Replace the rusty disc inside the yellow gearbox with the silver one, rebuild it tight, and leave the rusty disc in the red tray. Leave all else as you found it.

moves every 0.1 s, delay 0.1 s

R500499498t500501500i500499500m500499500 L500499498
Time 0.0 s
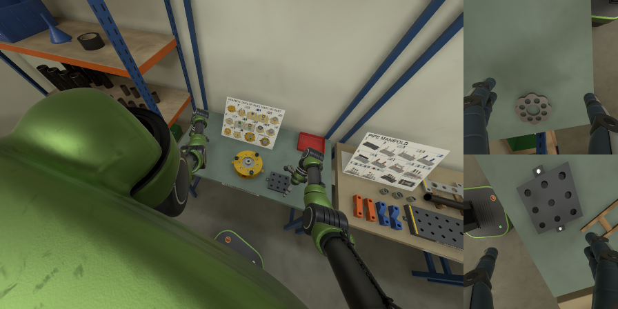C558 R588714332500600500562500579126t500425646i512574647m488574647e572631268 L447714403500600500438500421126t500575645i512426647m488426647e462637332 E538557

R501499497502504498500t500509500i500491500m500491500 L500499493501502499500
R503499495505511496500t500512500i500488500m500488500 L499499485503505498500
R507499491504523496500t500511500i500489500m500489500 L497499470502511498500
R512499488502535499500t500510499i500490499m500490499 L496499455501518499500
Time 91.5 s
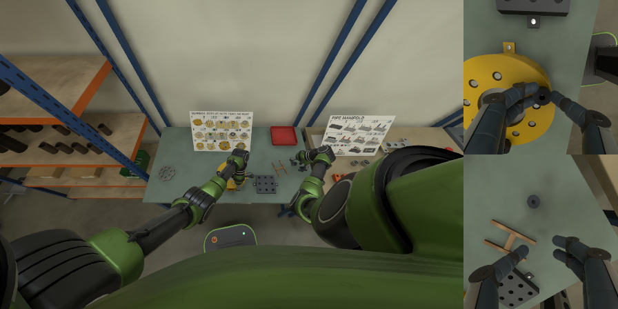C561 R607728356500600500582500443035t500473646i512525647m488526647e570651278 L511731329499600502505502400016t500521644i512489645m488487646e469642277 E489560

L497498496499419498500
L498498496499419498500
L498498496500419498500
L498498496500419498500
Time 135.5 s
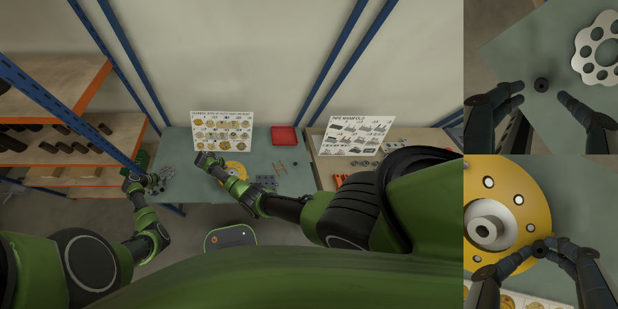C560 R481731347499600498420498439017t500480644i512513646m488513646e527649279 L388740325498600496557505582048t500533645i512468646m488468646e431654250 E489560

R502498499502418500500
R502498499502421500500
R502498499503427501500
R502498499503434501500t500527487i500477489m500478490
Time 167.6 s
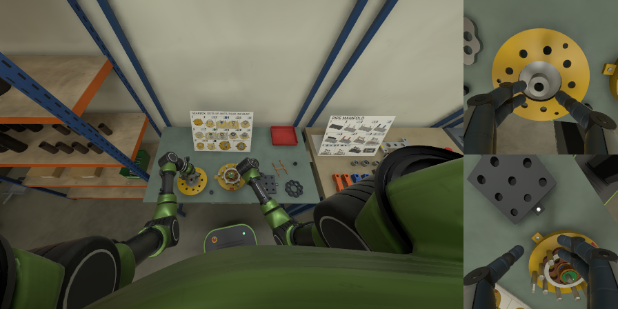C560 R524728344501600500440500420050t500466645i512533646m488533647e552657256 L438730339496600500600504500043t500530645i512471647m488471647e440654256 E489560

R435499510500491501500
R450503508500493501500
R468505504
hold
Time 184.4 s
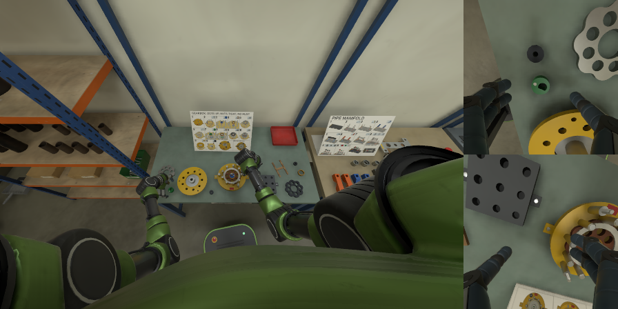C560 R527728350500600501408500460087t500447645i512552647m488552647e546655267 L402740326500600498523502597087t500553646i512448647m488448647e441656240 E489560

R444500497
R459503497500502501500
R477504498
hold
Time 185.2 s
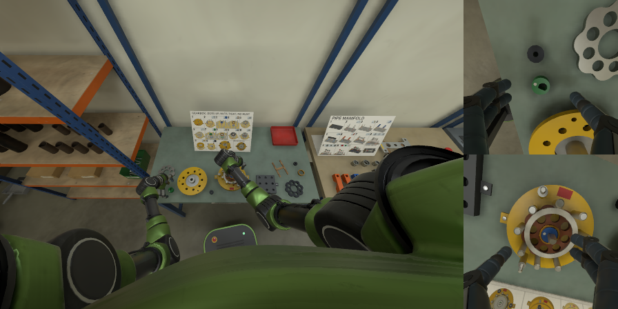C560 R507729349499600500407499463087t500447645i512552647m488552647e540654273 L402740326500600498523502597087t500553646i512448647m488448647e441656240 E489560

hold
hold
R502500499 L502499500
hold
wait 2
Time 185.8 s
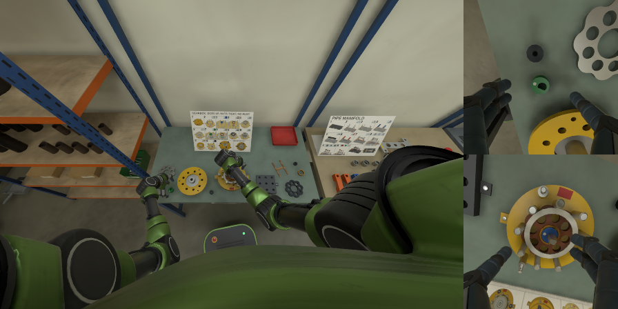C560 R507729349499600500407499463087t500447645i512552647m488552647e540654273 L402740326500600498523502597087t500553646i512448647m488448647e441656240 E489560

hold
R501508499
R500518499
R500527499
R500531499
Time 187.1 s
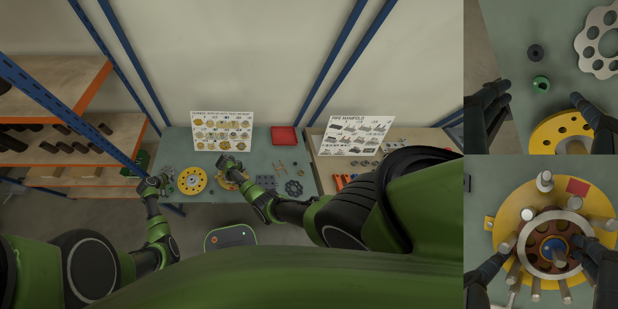C560 R507743350499600500407499463086t500448645i512551646m488551646e536652279 L402740326500600498523502597087t500553646i512448647m488448647e441656240 E489560

Rt500506500i500494500m500494500
Rt500507501
Rt500502501i500494501
Rm500494501
Ri500498501m500498501
Rt500517499i500488500m500488500
Rt500533495i500476498m500477498
Rt500543490i500467496m500467496
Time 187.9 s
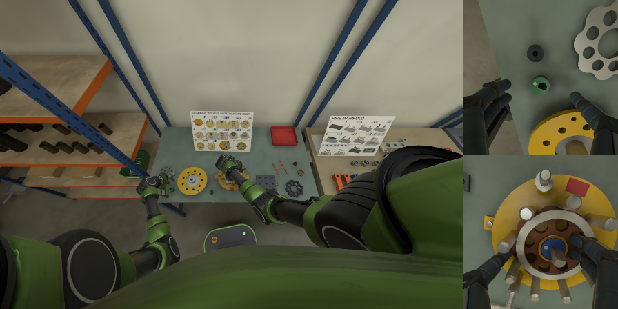C560 R507743350499600500407499463083t500450645i512550647m488550647e536652279 L402740326500600498523502597087t500553646i512448647m488448647e441656240 E489560

Ri500467496
Rt500541490i500465495m500465495
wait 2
R501496498 L501489499
R501488498 L501480499
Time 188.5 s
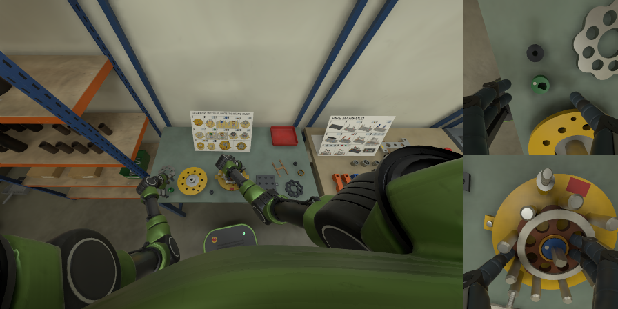C560 R507743350499600500407499463079t500453644i512549646m488549646e536652278 L402740326500600498523502597087t500553646i512448647m488448647e441656240 E489560

R501479498 L501472499
R501471499 L500470499
R501468499 L500477499
R503466499
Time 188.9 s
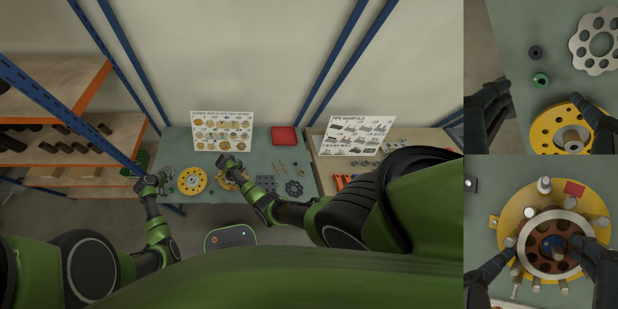C561 R507737349499600500407499463079t500453644i512549646m488549646e538653275 L402732325500600498523502597087t500553646i512448647m488448647e443657237 E489560

R511469499500498500500
R521473500500495500500 L501499499
R537483500500491500500
R550492500500487500500
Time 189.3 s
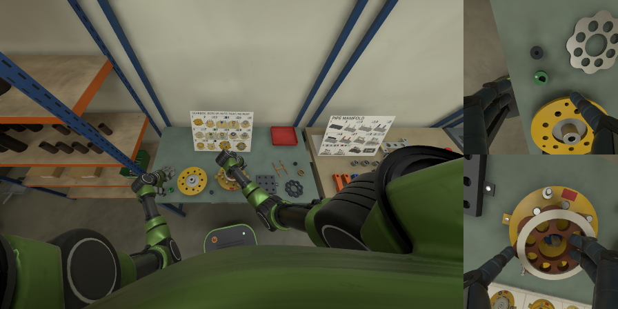C560 R511728349499600500408499460079t500453644i512549646m488549646e543655270 L402730326500600498523502597087t500553646i512448647m488448647e443657237 E489560

R560499499500485500500
R563503499500485500500
R564505499501484500500
R564506500501484500500
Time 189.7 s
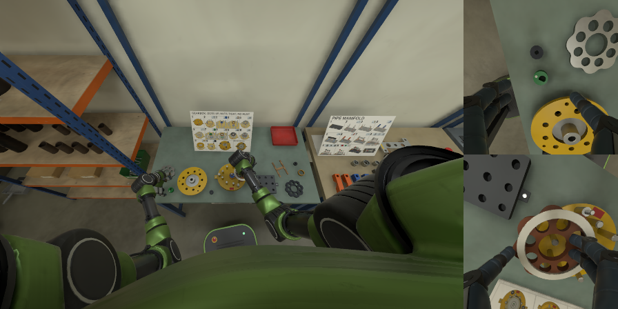C560 R527728349499600499415499448079t500453644i512549646m488549646e549656263 L402730326500600498523502597087t500553646i512448647m488448647e443657237 E489560

R564506500501484499500
R563506500501484499500
R561505499501485499500
R557505499501486499500
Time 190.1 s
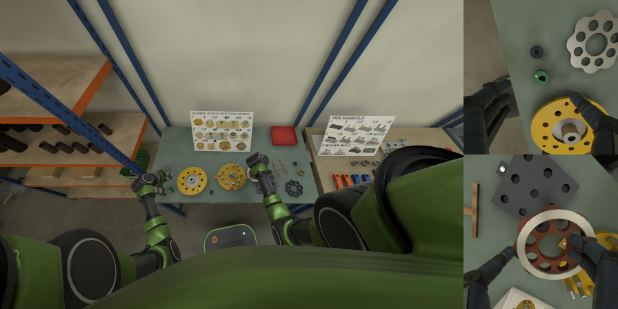C560 R547731349499600499426499433079t500453644i512549646m488549646e553657255 L402730326500600498523502597087t500553646i512448647m488448647e443657237 E489560

R547504499501489500500
R536502499501491500500
R522500499
hold
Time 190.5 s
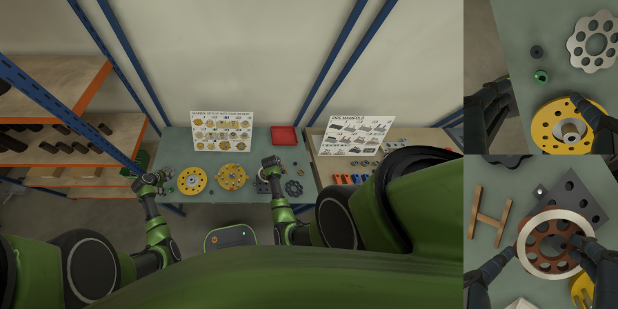C560 R564733349500600500436500424079t500453644i512549646m488549646e553657252 L402730326500600498523502597087t500553646i512448647m488448647e442657237 E489560

hold
hold
hold
B501499500
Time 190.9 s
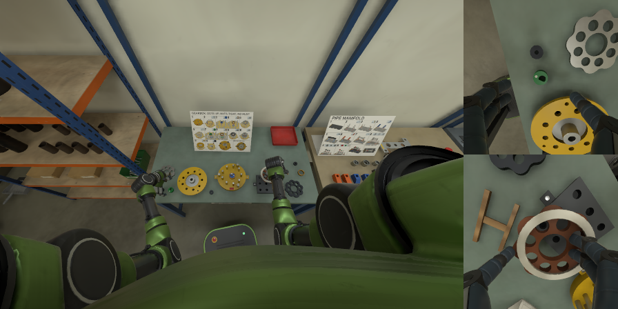C560 R566733349500600500437500422079t500453644i512549646m488549646e553657251 L402730326500600498523502597087t500553646i512448647m488448647e443657237 E489560

B505495502
B514488506
B524479510
B534470513
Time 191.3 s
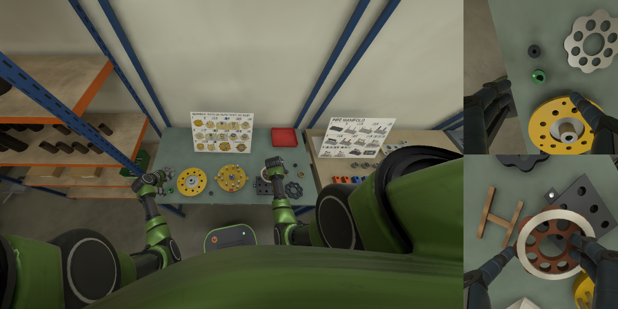C560 R567732351500600501437501422079t500453644i512549646m488549646e554657252 L403730327500600499523501597087t500553646i512448647m488448647e443657239 E489560

R503502505 B541464516
B546460518
R501500502499500500500 B547458518
B547458518
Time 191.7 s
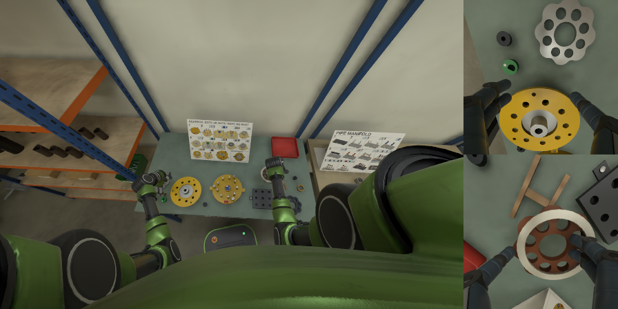C560 R566733350500600500437500422079t500453644i512549646m488549646e551657248 L402730326500600498523502597087t500553646i512448647m488448647e440657235 E489560

B544462518
B539466516
B532472513
B523479509
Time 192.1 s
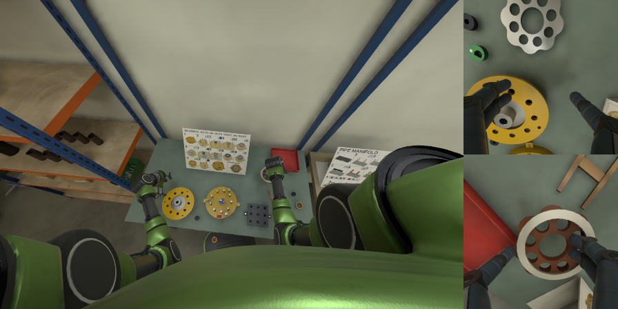C561 R566733349500600500437500422079t500453644i512549646m488549646e551657248 L402730325499600498523502597087t500553646i512448647m488448647e441657234 E489560

B513489505
hold
hold
hold
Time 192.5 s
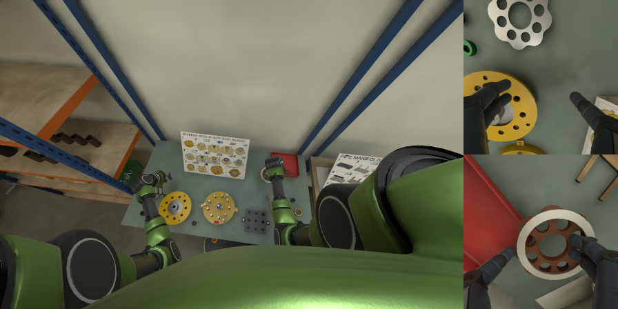C561 R566733348500600500437500422079t500453644i512549646m488549646e552657249 L401730324499600498523502597087t500553646i512448647m488448647e442657235 E489560

hold
hold
hold
hold
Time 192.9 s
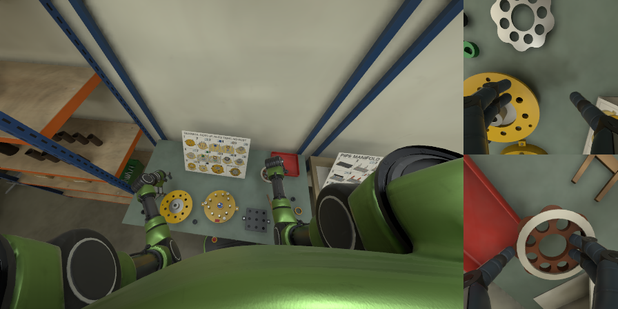C560 R566733350500600500437500422079t500453644i512549646m488549646e553657252 L402730326500600498523502597087t500553646i512448647m488448647e442657237 E489560

hold
hold
hold
hold
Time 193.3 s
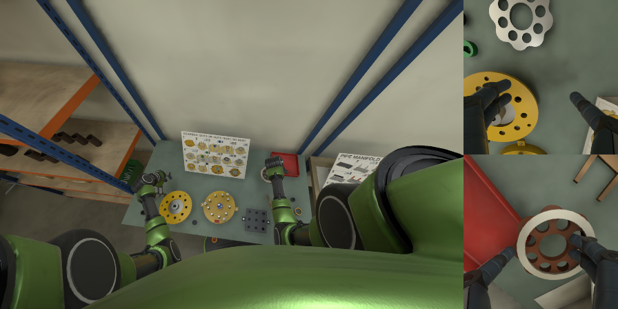C560 R566733349500600500437500422079t500453644i512549646m488549646e553657252 L402730326500600498523502597087t500553646i512448647m488448647e443657237 E489560

hold
hold
R505497503500501500500 L492503499
R511496507500502500500 L481507498500501500500
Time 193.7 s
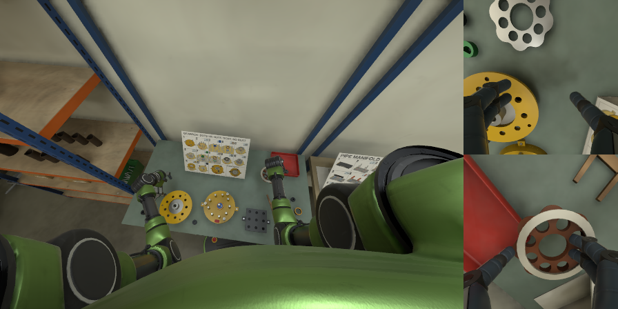C560 R567733350500600500437500422079t500453644i512549646m488549646e553657252 L402730326500600498523502597087t500553646i512448647m488448647e442657237 E489560

R522496515500504501500 L464514498500502500500
R531497523499505501500 L450519498501503500500
R540497530499507501500 L441523498501504500500
R546498535499508501500 L439524498501504500500
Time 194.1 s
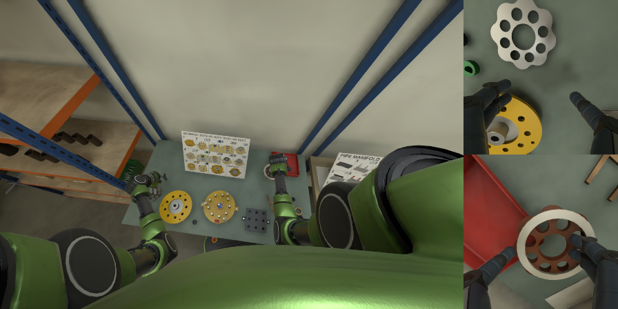C560 R573733355499600500434499425079t500453644i512549646m488549646e553657257 L390735326500600499525501597087t500553646i512448647m488448647e438656243 E489560

R549500536499508501500 L448520498500504500500
R549504536499508501500 L460514498
R546511532499508501500 L477508498
R540517528500507500500 L489503498
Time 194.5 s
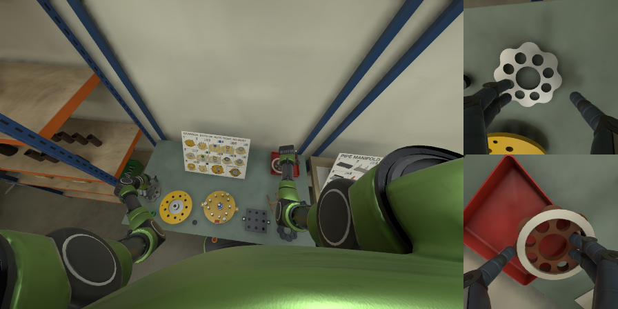C561 R591735367498600498427497432079t500453644i512549646m488549646e559654276 L374742325500600499529501596087t500553646i512448647m488448647e425653252 E489560

R528521519500505500500
R516520511
R507513504
hold
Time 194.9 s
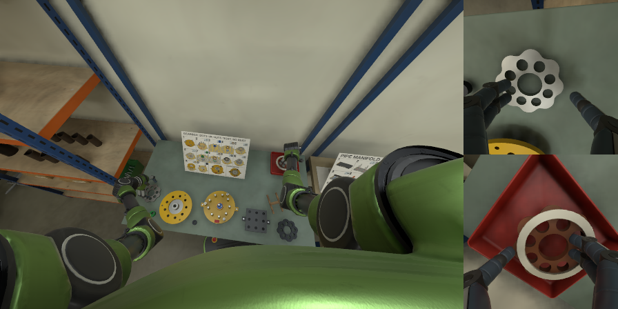C561 R598742373498600498424497435079t500453644i512549646m488549646e563650286 L372742325500600499529501596087t500553646i512448647m488448647e424652253 E489560

hold
hold
hold
hold
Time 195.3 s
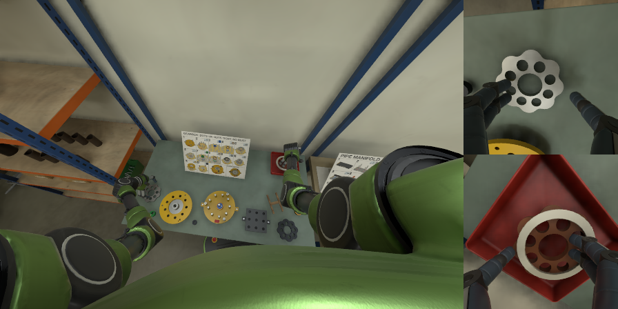C560 R598742373498600498424497435079t500453644i512549646m488549646e563650287 L372742325500600499529501596087t500553646i512448647m488448647e425652253 E489560

R500498499
R500499499 L500501499
R501503497 L499507499
R501508496499500499500 L498514499
R501512496 L498519499
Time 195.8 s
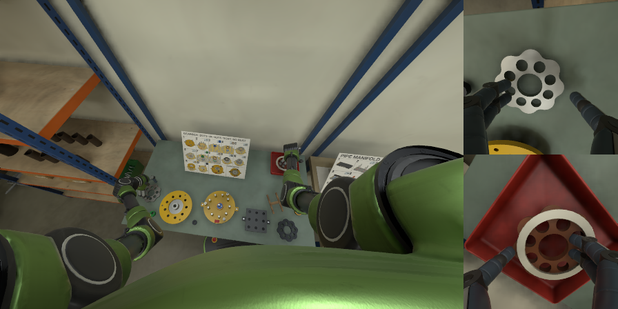C560 R598743373498600498424497435079t500453644i512549646m488549646e563650287 L372743325500600499529501596087t500553646i512448647m488448647e424652253 E489560

R500513497 L499520499
R500509499 L500515499
hold
hold
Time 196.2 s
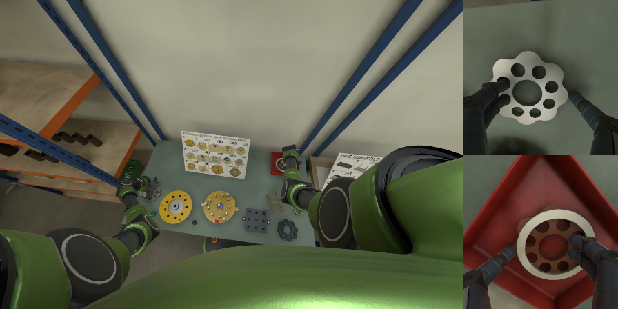C560 R599748372499600498424498435079t500453644i512549646m488549646e564649289 L372749325500600499529501596088t500553646i512447646m488447647e421651256 E489560

R500501498t500531495i500474497m500474497 Lt500496500i500505500m500504500
Rt500511500i500491500m500491500 L500503499500500500500t500495500m500505500
Rt500499500i500501500m500501500 Li500506500
Rt500498500i500502500m500502500 Lt500494500i500501500m500506500
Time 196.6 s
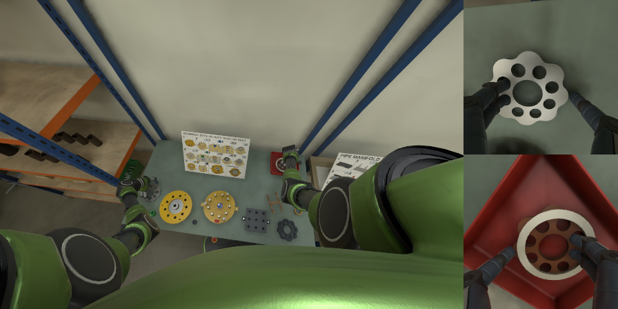C560 R599748373499600498424498435080t500453644i512550646m488550646e564649290 L372749326500600499529501596086t500552645i512449646m488448646e421651257 E489560

Rt500497500i500503500m500503500 Lt500494500
Rt500497500i500503500m500503500 Lm500506500
Rt500497500 Lt500494501m500501501
Rt500497500i500502500m500502500 Lt500492501i500507501m500507501
Rt500497500i500502500m500502500 Lt500477498i500519500m500519500
Rt500497500i500502500m500503500 Lt500463492i500531497m500531497
Ri500502500 Lt500459490i500534496m500535496
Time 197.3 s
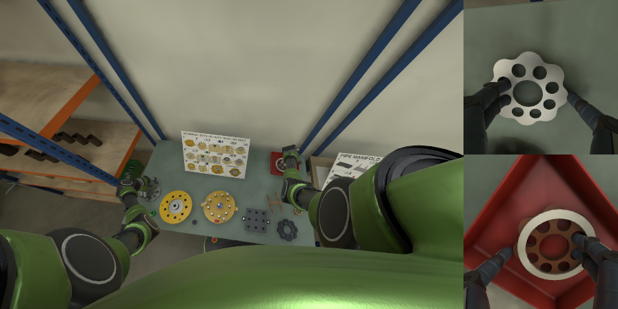C560 R599748373499600498424498435088t500449644i512553647m488553647e564649291 L372749326500600499529501596080t500547645i512450646m488450646e421651257 E489560

Rt500498500i500502500 Lt500460490i500535495m500536495
hold
Ri500502500
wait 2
R499493498 L501497498
R498485498500501500500t500493500i500506499m500507499 L501490498
R497476497500505500500t500486501i500516499m500517499 L502479498
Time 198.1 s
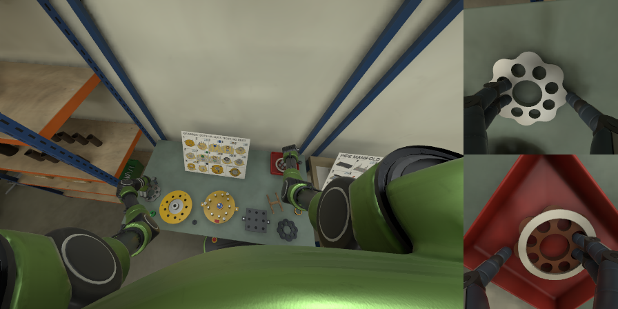C560 R599747372499600497424498435091t500447644i512554647m488554647e564649289 L372749325500600499529501596078t500546645i512450646m488450646e421651256 E489560

R496472495501511500500t500485501i500522498m500518499 L504468499500501500500
R493478492501520500500i500514499m500509500 L514459498500503500500
R491486490502528499500i500501500m500501500 L526454498500505500500
R491494490501528499500i500494501m500497501 L540459497500508500500
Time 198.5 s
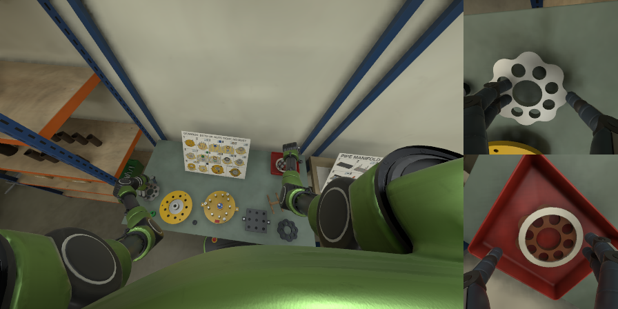C560 R598739371499600499416498446125t500431645i512574645m488571646e562651284 L375739325500600499531501595078t500546645i512450646m488450646e428654250 E489560

R492498492501524499500 L550468498500510500500
R496499496500515499500 L557479497499511500500
R498499498500508499500 L560487497499512500500
R499499499500503500500 L562492497500513500500
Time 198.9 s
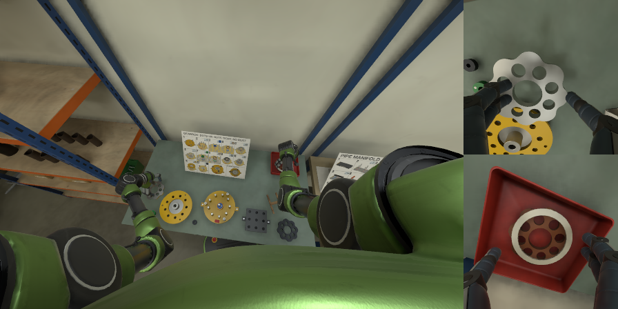C560 R595739369500600500405500468121t500430645i512569646m488568647e560651284 L388730325500600499539501592078t500546645i512450646m488450646e436656244 E489560

R500500498 L562495496500513500500
L562496496500513500500
L562497496500512500500
L562497497500512499500
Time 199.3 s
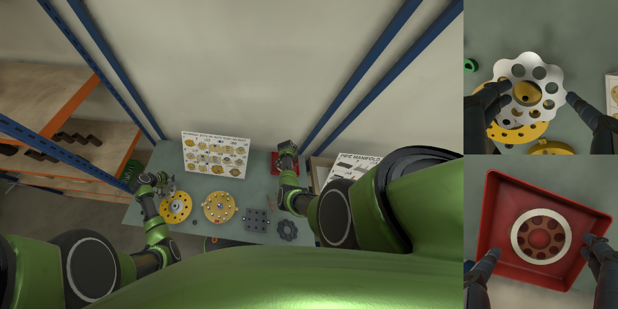C560 R594739369500600500404500471121t500430645i512568646m488568647e560651285 L410729324499600499554501584078t500546645i512450646m488450646e444657234 E489560

L562497497500512499500
L562496497500513499500
L562497496500513500500
L562496497500513500500
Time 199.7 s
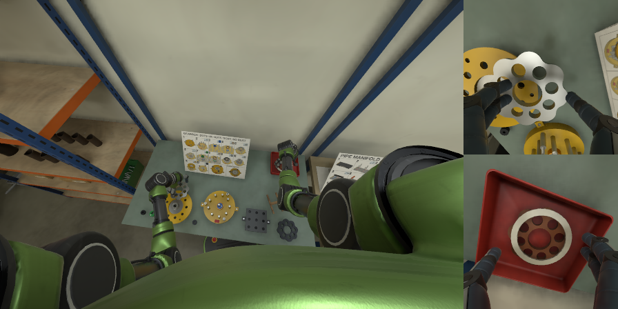C560 R594739369500600500404500470121t500430645i512568646m488568647e560651285 L427728323499600499563501577078t500546645i512450646m488450646e446657230 E489560

L562497496500512500500
L561496497500512499500
L562497496500513499500
L562497497500513499500
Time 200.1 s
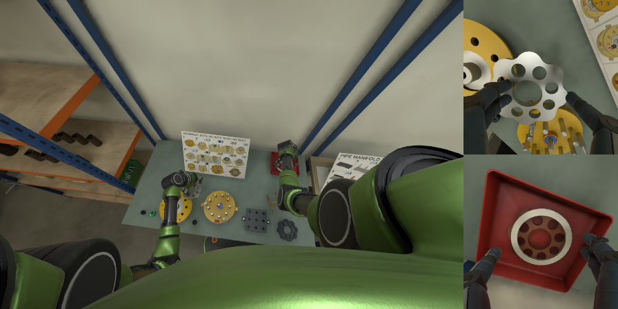C560 R594739369500600500404500470121t500430645i512568646m488568647e560651285 L447728322498600499574502568078t500546645i512450646m488450646e445656226 E489560

L562497497500513500500
L562496497500512500500
L562496497500512499500
L562496497500512499500
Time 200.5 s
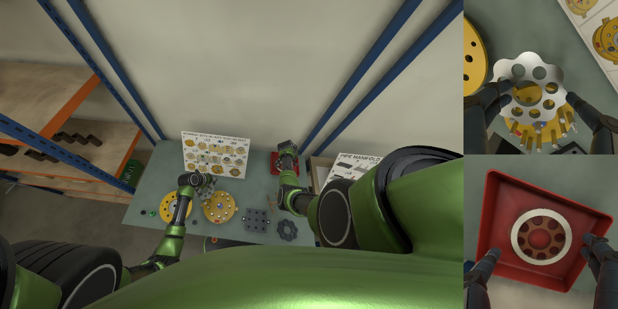C560 R594739369500600500404500470121t500430645i512568646m488568647e560651285 L470727321498600499583502555078t500546645i512450646m488450646e443656228 E489560

L562496497500513499500
L562496497500513499500
L562496498500513500500
L562496498500512500500
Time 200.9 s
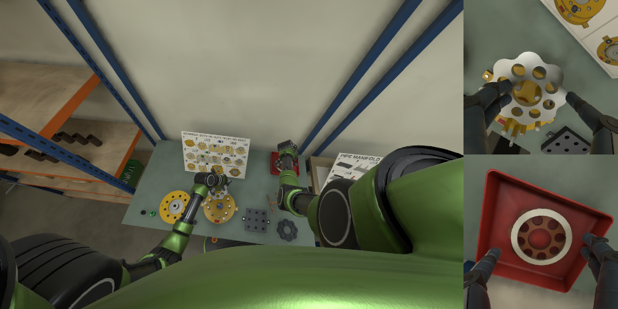C560 R594739369500600500404500470121t500430645i512568646m488568647e560651285 L487726320498600500590502544078t500546645i512450646m488450646e444657232 E489560

L562496498500512500500
L562498497500512499500
L561501497500513499500
L560507497500513499500
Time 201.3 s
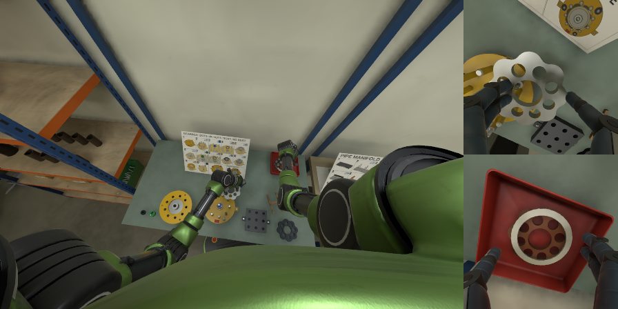C560 R594739369500600500404500470121t500430645i512568646m488568647e560651285 L507726320497600500595502531078t500546645i512450646m488450646e448656240 E489560

L557514497500512500500
L551526497500510500500
L543536497500508500500
L529543498500506499500
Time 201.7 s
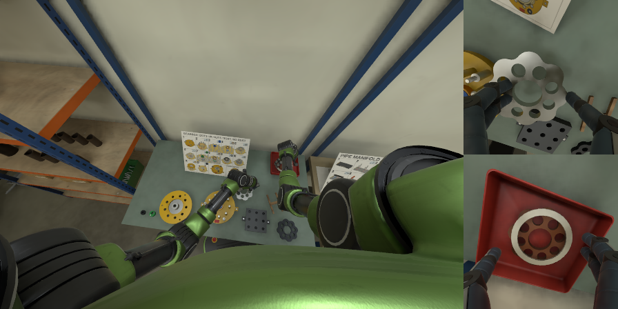C560 R594739369500600500404500470121t500430645i512568646m488568647e560651285 L526731319497600500598503518078t500546645i512450646m488450646e457654250 E489560

L517543498
L507536499500502499500
L502527499t500469494i500526497m500527497
L500515500t500489499i500509500m500509500
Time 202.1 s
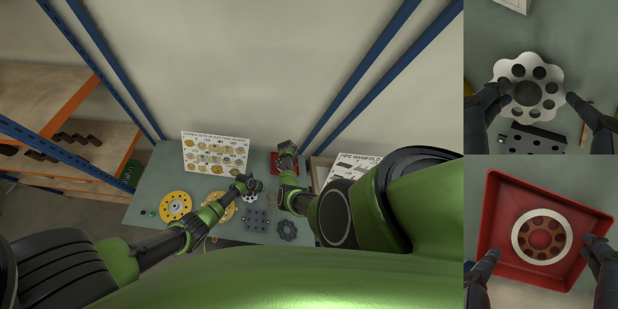C560 R594739368500600500404500470121t500430645i512568646m488568647e559651284 L534745318498600500599502513078t500546645i512450646m488450646e465651258 E489560

Lt500501500i500499500m500499500
Lt500502500i500498500m500498500
Lt500503500i500497500m500497500
Lt500503500i500497500m500497500
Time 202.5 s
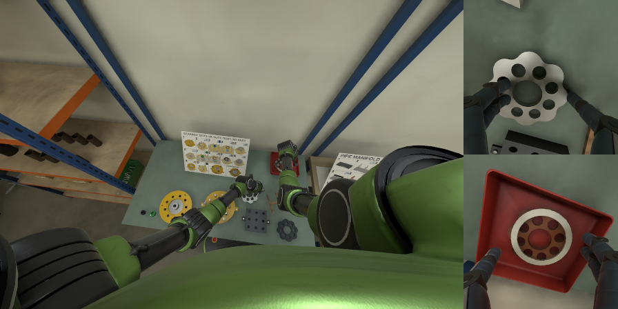C560 R594739369500600500404500470121t500430645i512568646m488568647e560651285 L535749319499600500599501512083t500548645i512448646m488448646e468650260 E489560

hold
hold
Li500497500m500498500
Lm500497500
hold
Lt500502500i500497500
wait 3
Lm500498500
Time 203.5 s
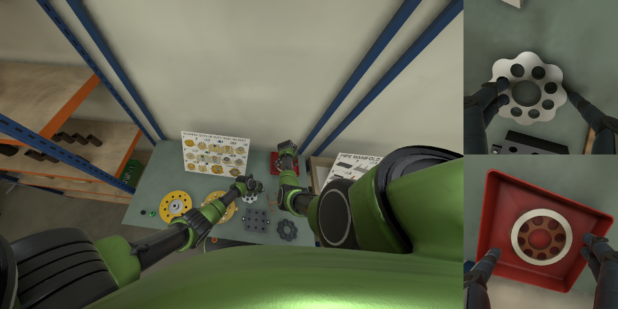C560 R594739369500600500404500470121t500430645i512568646m488568647e559651285 L535749319498600500599502513089t500551645i512446647m488445647e468650260 E489560

hold
R498498498 Lt500500501
Lm500498500
Li500498499
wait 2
R499507500 L499491498
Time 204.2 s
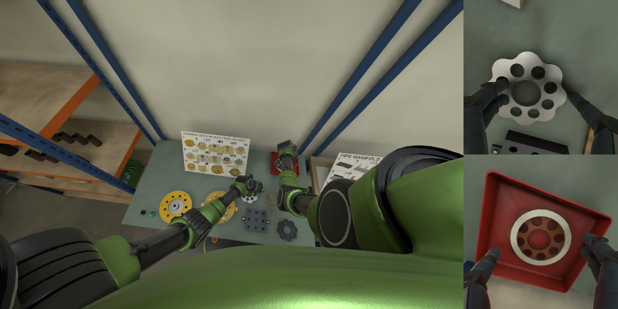C560 R594739368500600500404500470121t500430645i512568646m488568647e559651284 L535749319499600500599501513089t500551645i512445646m488445647e468650260 E489560

R498515500 L498482498500500501500t500495500i500504500m500502499
R498522499 L499475499t500488500i500513500m500511499
R498522498 L499475499t500488500m500512500
R499515498 L499482499t500488500i500513500m500513500
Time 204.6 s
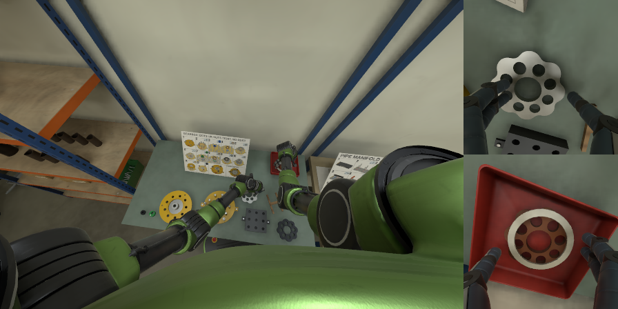C560 R594743369500600500404500470121t500430645i512568646m488568647e560650286 L534745319498600500599502513081t500547645i512449646m488448646e466651258 E489560

R499508499 Lt500488500i500513500m500513500
Lt500495500i500512500m500512500
Rt500505500i500495500m500496500 Lt500495500i500510500m500512500
Ri500494500m500495500 Lt500497500i500505500m500505500
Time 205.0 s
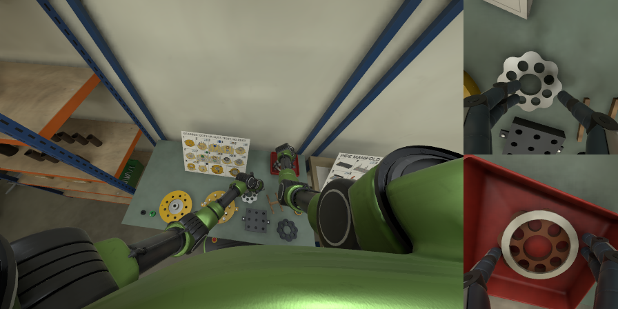C560 R593747368500600500404500470121t500430645i512568646m488568647e560649289 L534740319498600500599502513052t500533646i512465646m488463646e464652256 E489560

Rt500505500i500494500 Li500503500m500505500
Rt500505500i500494500m500496500 Lt500496499i500502500m500501500
Rt500500501i500494500m500496500 Lt500499500m500502500
Rt500499500i500499500m500496499 Lt500496499i500502500m500502500
